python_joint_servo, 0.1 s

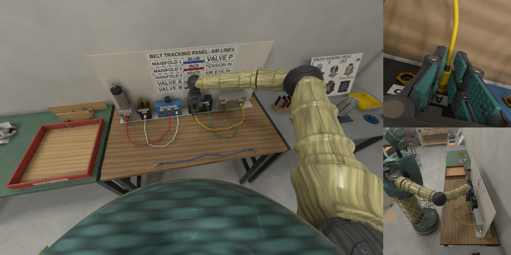R joints 89 27 70 86 -90 -69 54, 805 -57 66, 0 -1 -100, -11 99 -1, 14. Torso joints 787. Base. Head -3 53. Camera 124 -4 787, 60 -3 -80, -5 -100 0
arm.servo_j([1.545, 0.465, 1.215, 1.506, -1.573, -1.210, 0.935])
arm.gripper.move(0.014)
torso.move(0.787)
base.move(0.000, 0.000, 0.000)
head.move(-0.049, 0.924)

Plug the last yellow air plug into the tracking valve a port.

arm.servo_j([1.550, 0.472, 1.212, 1.524, -1.584, -1.201, 0.949])
arm.gripper.move(0.000)
